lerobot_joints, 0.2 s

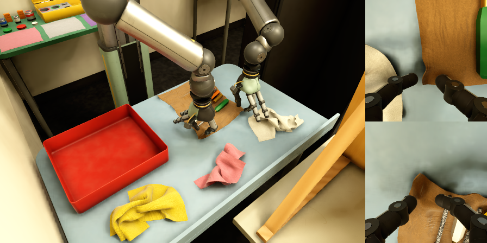R joints 70 4 -120 62 -49 3 -49, 495 -7 34, -8 12 -99, -93 -37 3, 22, tips 0 -21 145, 23 102 129, 0 19 147, -23 100 131. L joints 31 30 -47 74 -72 -43 103, 497 207 34, 2 -7 -100, -100 3 -3, 21, tips 0 21 144, 23 -102 130, 0 -18 145, -23 -102 129. Torso joints 914. Base. Camera 974 -440 714, -58 41 -70, 60 80 -2
{"right_j1.pos": 69.8, "right_j2.pos": 4.1, "right_j3.pos": -120.1, "right_j4.pos": 62.3, "right_j5.pos": -49.3, "right_j6.pos": 2.5, "right_j7.pos": -49.5, "right_grip.pos": 18, "right_thumb_x.pos": 0.0, "right_thumb_y.pos": -20.9, "right_thumb_z.pos": 145.2, "right_index_x.pos": 23.0, "right_index_y.pos": 102.4, "right_index_z.pos": 129.4, "right_middle_x.pos": 0.0, "right_middle_y.pos": 19.0, "right_middle_z.pos": 146.7, "right_ring_x.pos": -23.0, "right_ring_y.pos": 100.3, "right_ring_z.pos": 131.2, "left_j1.pos": 30.9, "left_j2.pos": 29.8, "left_j3.pos": -46.6, "left_j4.pos": 73.6, "left_j5.pos": -72.0, "left_j6.pos": -43.1, "left_j7.pos": 103.4, "left_grip.pos": 17, "left_thumb_x.pos": 0.0, "left_thumb_y.pos": 20.9, "left_thumb_z.pos": 144.5, "left_index_x.pos": 23.0, "left_index_y.pos": -101.8, "left_index_z.pos": 129.7, "left_middle_x.pos": 0.0, "left_middle_y.pos": -17.9, "left_middle_z.pos": 145.5, "left_ring_x.pos": -23.0, "left_ring_y.pos": -102.3, "left_ring_z.pos": 129.4, "t1.pos": 914.0, "forward.pos": 0.0, "left.pos": 0.0, "turn_left.pos": 0.0}

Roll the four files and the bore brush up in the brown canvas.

{"right_j1.pos": 68.8, "right_j2.pos": 3.7, "right_j3.pos": -120.5, "right_j4.pos": 60.7, "right_j5.pos": -48.4, "right_j6.pos": 2.7, "right_j7.pos": -50.3, "right_grip.pos": 18, "right_thumb_x.pos": 0.0, "right_thumb_y.pos": -21.3, "right_thumb_z.pos": 145.3, "right_index_x.pos": 23.0, "right_index_y.pos": 102.3, "right_index_z.pos": 129.4, "right_middle_x.pos": 0.0, "right_middle_y.pos": 19.2, "right_middle_z.pos": 146.7, "right_ring_x.pos": -23.0, "right_ring_y.pos": 102.6, "right_ring_z.pos": 129.1, "left_j1.pos": 30.6, "left_j2.pos": 29.5, "left_j3.pos": -47.0, "left_j4.pos": 72.5, "left_j5.pos": -70.2, "left_j6.pos": -42.9, "left_j7.pos": 101.9, "left_grip.pos": 20, "left_thumb_x.pos": 0.0, "left_thumb_y.pos": 22.6, "left_thumb_z.pos": 145.0, "left_index_x.pos": 23.0, "left_index_y.pos": -103.2, "left_index_z.pos": 129.1, "left_middle_x.pos": 0.0, "left_middle_y.pos": -20.8, "left_middle_z.pos": 146.4, "left_ring_x.pos": -23.0, "left_ring_y.pos": -103.5, "left_ring_z.pos": 129.0, "t1.pos": 914.0, "forward.pos": 0.0, "left.pos": 0.1, "turn_left.pos": 0.0}
